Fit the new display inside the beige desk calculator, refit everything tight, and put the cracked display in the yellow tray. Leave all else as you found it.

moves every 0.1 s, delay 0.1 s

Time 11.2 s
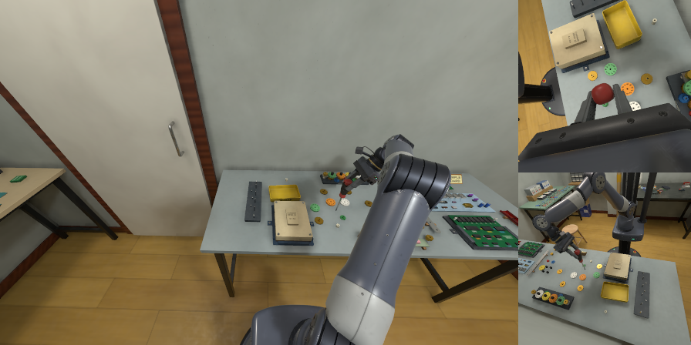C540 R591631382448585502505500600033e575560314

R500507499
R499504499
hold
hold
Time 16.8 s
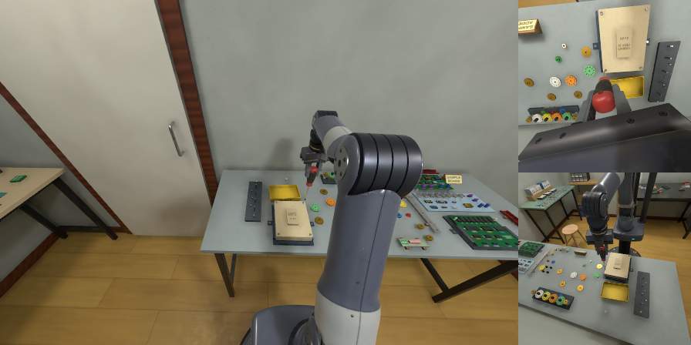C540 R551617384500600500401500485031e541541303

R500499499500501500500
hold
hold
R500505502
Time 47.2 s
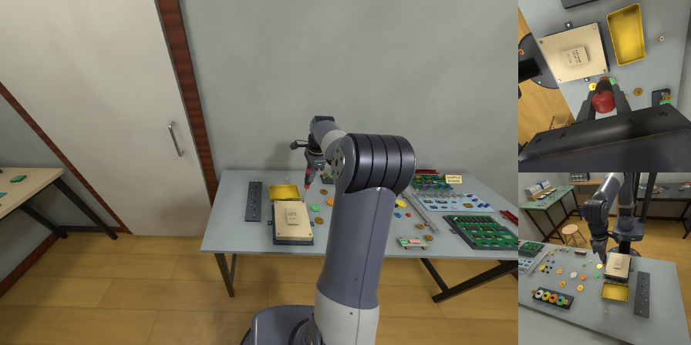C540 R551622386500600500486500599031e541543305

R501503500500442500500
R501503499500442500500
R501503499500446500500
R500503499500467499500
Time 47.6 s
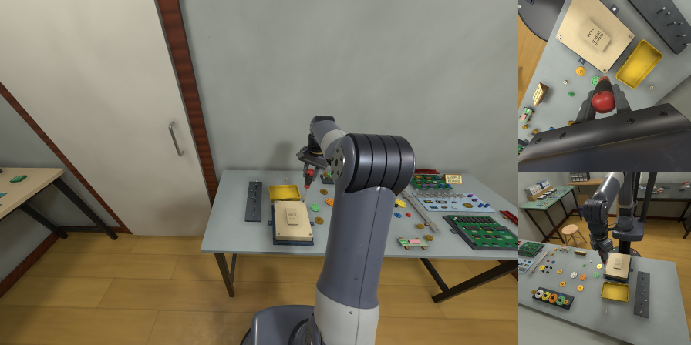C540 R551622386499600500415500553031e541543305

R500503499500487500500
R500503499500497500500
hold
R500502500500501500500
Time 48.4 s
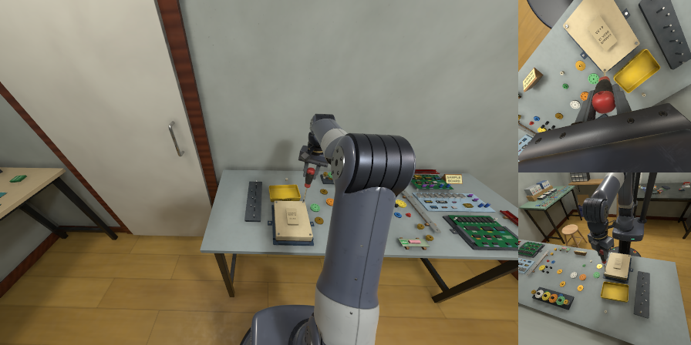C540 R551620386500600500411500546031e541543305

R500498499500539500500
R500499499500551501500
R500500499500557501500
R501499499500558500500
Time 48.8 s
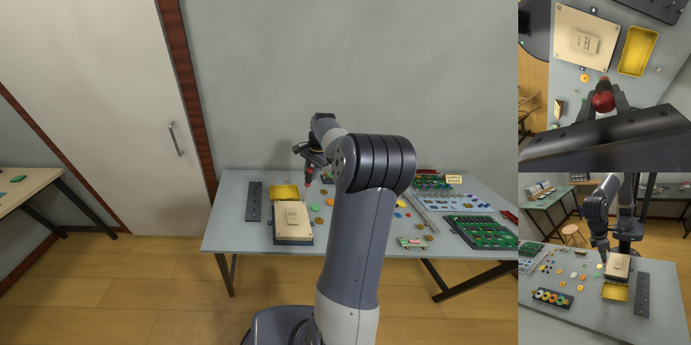C540 R551620386499600500457500590031e541542305

R500499500500557500500
R500499499501557500500
R501499499500557501500
R501499499500557501500
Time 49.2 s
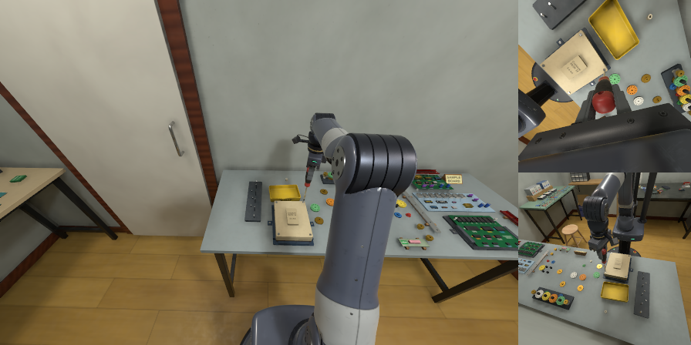C540 R551620386500600500542500591031e541542304

R501500499500557500500
R500499499500557500500
R500499499501558501500
R500499499501558501500
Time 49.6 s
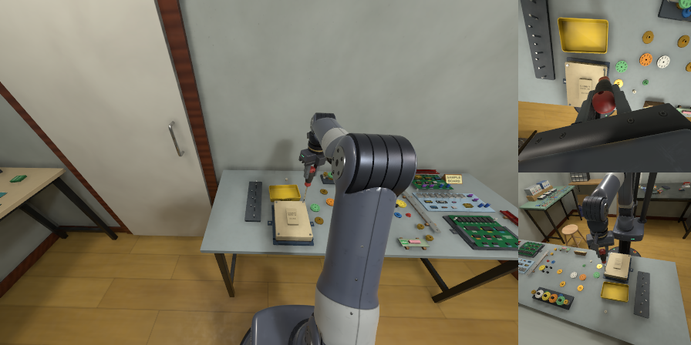C540 R551619386500600500596500527031e541542305

R501499499500557500500
R501499499500557500500
R500499499500557501500
R500499498501557501500
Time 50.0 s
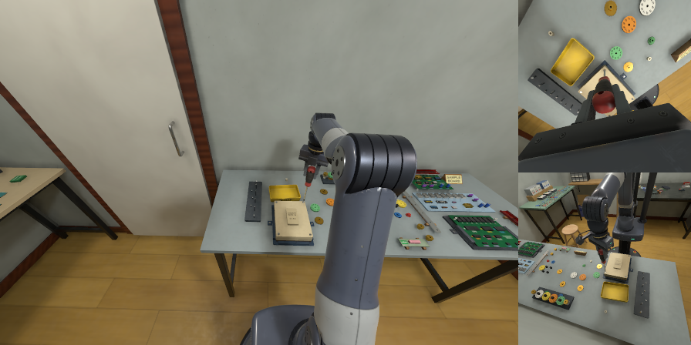C540 R551620386500600500582500443031e541542304

R500499499501557500500
R500499499500557500500
R500499499500558501500
R500500499500555501500
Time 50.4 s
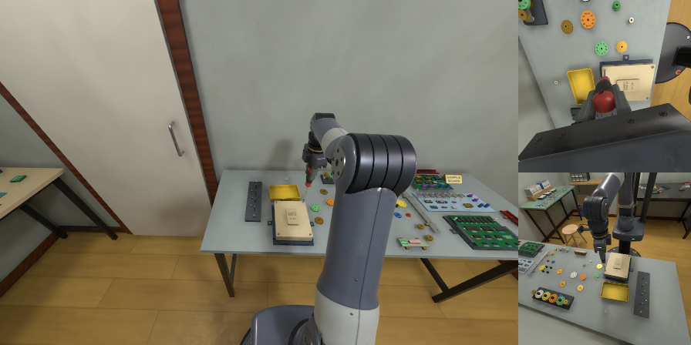C540 R551620386500600500510500400031e541542304

R500501499500541500500
R501503499500525500500
R501506499
R500507499501495500500
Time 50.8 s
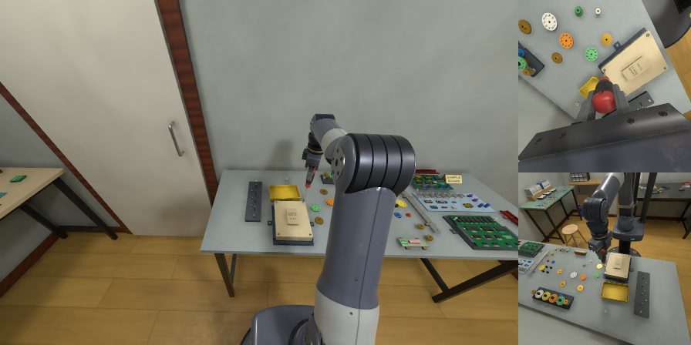C540 R551621386500600500458500409031e541542305

R500505499500473500500
R500502499500453499500
R501502499500445500500
R501502499500442500500
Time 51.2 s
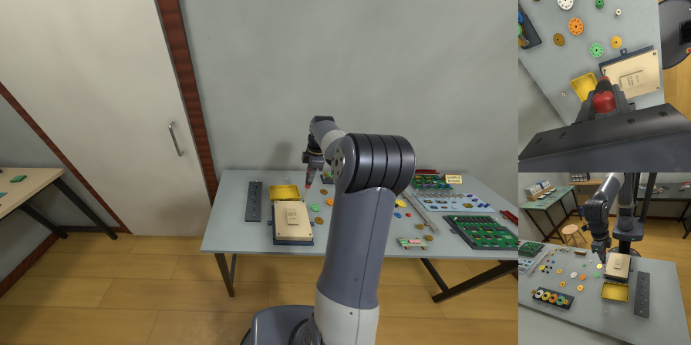C540 R551622386500600500505500400031e541542305

R501502500500442499500
R500502500500442499500
R500502500500443499500
R500502500500443499500
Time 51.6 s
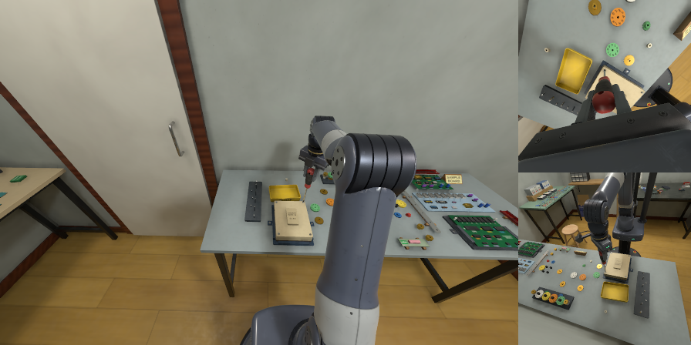C540 R551622386500600501579501438031e541542305

R500502500500442499500
R501502500500442500500
R501503499500442500500
R500503499500442499500
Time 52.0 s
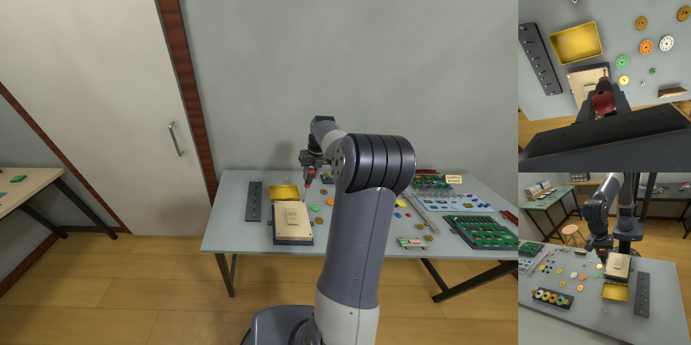C540 R551622386499600501598501520031e541543305

R500503499500442499500
R500503500500442499500
R500503499500442499500
R500503499500442499500
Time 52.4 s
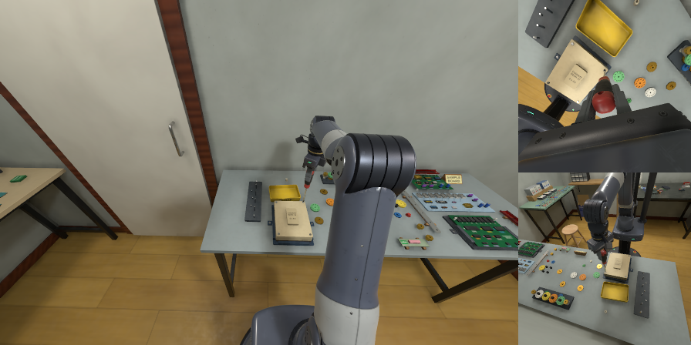C540 R551622386499600501548500588031e541543305

R500503499500442499500
R501503500499442499500
R501503500499442499500
R501503499500442500500
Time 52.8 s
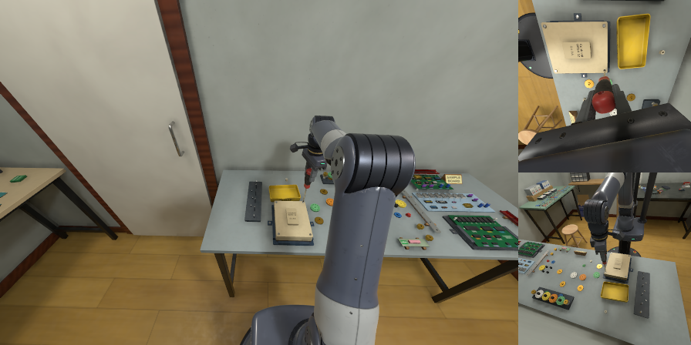C540 R551622386500600500464500593031e541543305

R500503499500442500500
R500503499500446499500
R500503499500467499500
R501503499500487500500
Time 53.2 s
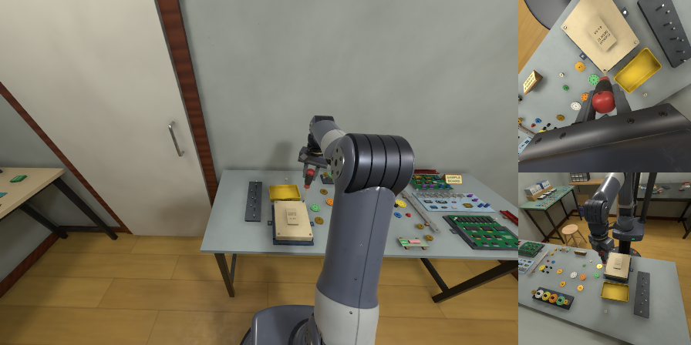C540 R551622386500600500408500540031e541543305

hold
hold
R500501499500505500500
R500499499500509500500
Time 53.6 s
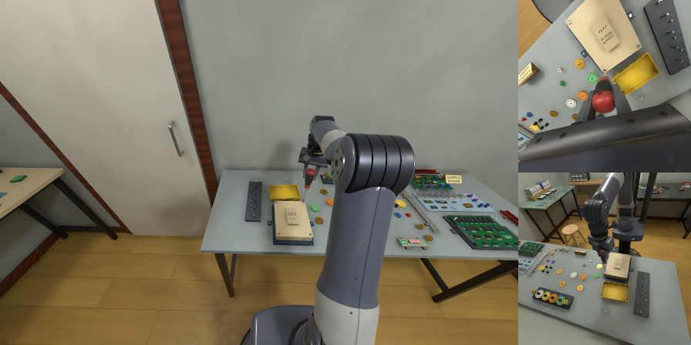C540 R551622386500600500407500536031e541543305

R500496499500507500500
R500493499500506500500
R500489500500514500500
R499487500500526500500
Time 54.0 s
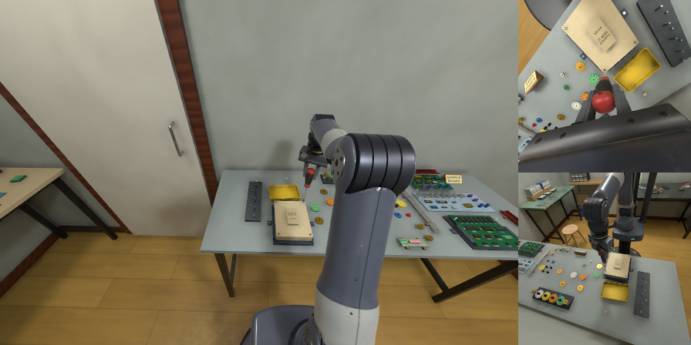C540 R551620386500600500413500548031e541542305

R496489499500538500500
R493491499500547500500
R492493499501550500500
R491495499501551500500
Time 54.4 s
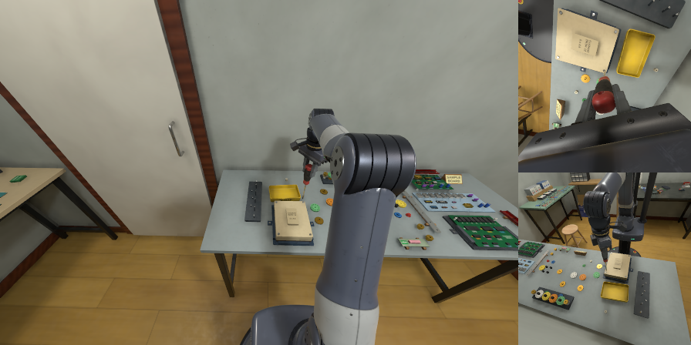C540 R548616386500600500456500590031e540542304

R490498499500552501500
R489500500500552501500
R489500499500552500500
R490500499500551500500
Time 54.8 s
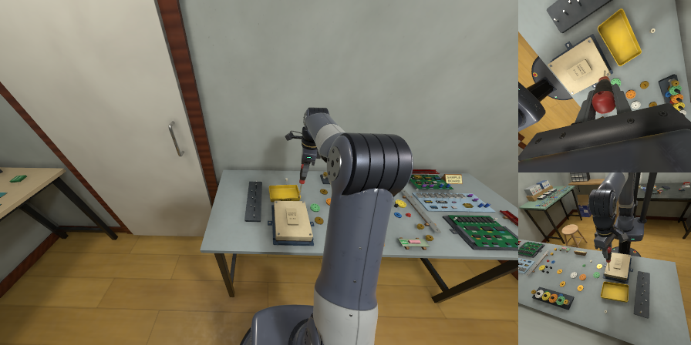C540 R544615386500600500533500594031e539542304

R490500499500551501500
R489500499500552501500
R490500499500552500500
R490500499500552500500
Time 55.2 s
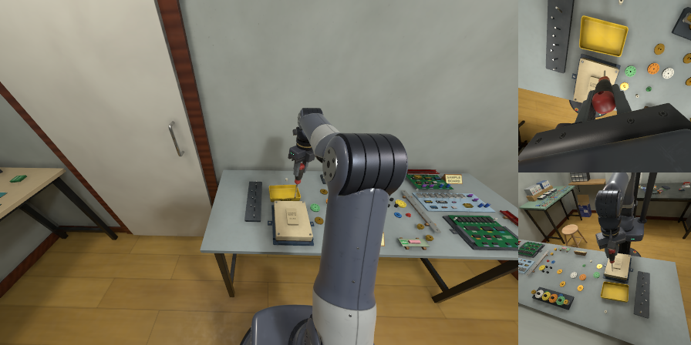C540 R539616386500600500590500544031e537542304

R490501499501552501500
R490501498501551501500
R490500498500552500500
R489500499500552500500
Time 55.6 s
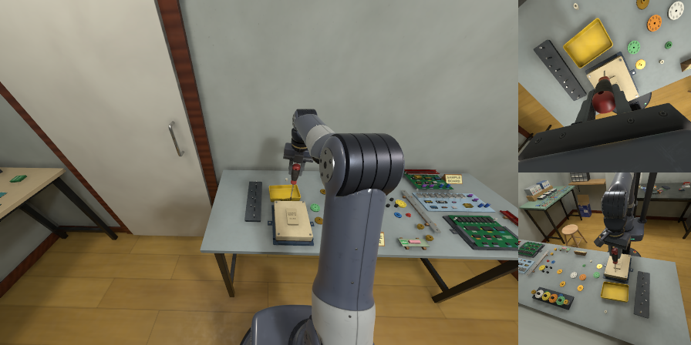C540 R534616386500600500594500467031e535541303

R489500499501551501500
R490500499501552501500
R490500499500552501500
R489500499500551500500
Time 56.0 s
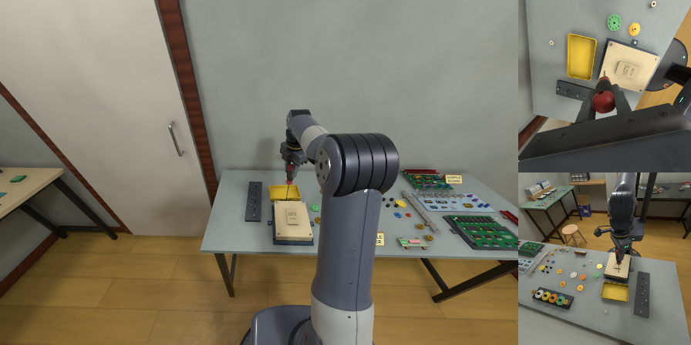C540 R530617386500600500543501410031e534541303

R489500498500552500500
R490500498500552501500
R490500499500552501500
R489500499500551500500
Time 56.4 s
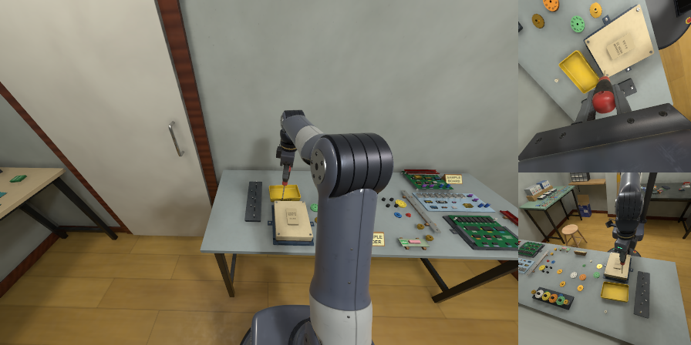C540 R525617386500600500467500406031e532542304

R489500499501550500500
R491500499501546500500
R494500498500535501500
R496500499500522501500
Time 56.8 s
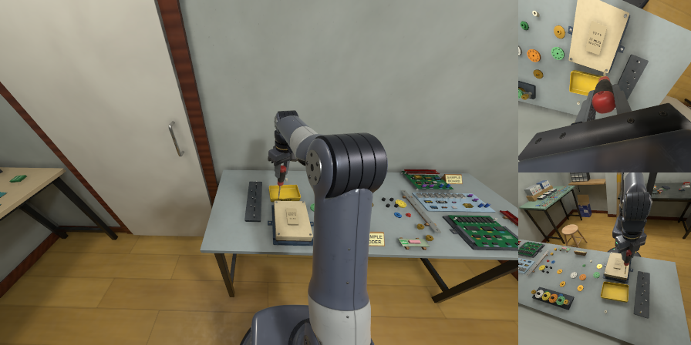C540 R520618386500600500413500451031e530542304

R498499499500510500500
hold
R501499499500501500500
R501499499
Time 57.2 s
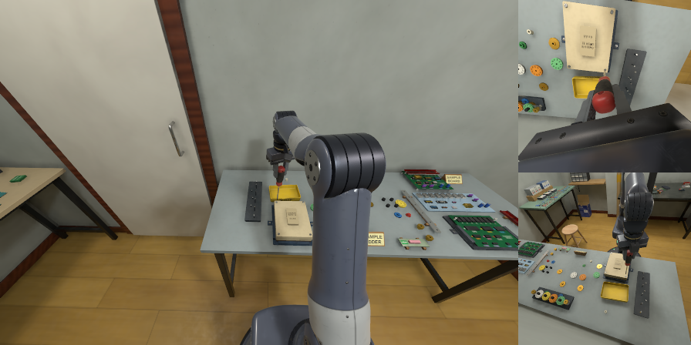C540 R519618386500600500407500464031e530542304

hold
R500500499
R499505500
R499511502
R499511501
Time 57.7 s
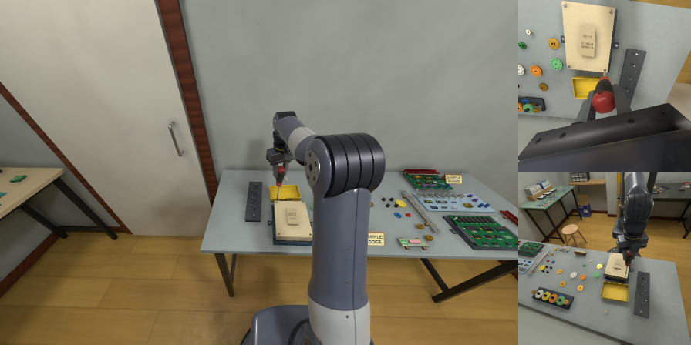C540 R519619386500600500407500464031e530542305

R500507500500499500500
R500505499500494500500
R501505499500486500500
R501504499500469500500
